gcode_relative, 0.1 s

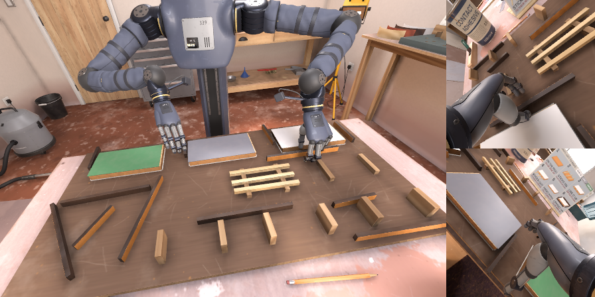R 468 -47 64, 3 -4 -100, 85 52 1, 96, tips 14 -27 114, 21 121 114, 4 122 116, -12 122 111, -28 117 92. L 492 394 35, -13 -3 -99, -96 -24 14, 43, tips 15 -16 124, 24 -74 125, 6 -74 125, -10 -40 66, -21 -39 59. Base. Camera 1029 207 482, -77 -12 -63, -11 99 -6

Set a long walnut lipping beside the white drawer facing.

T2 G91 G1 X0.3 Y0.4 Z0.9 A-0.6 B1.6 C0.0 S45.2
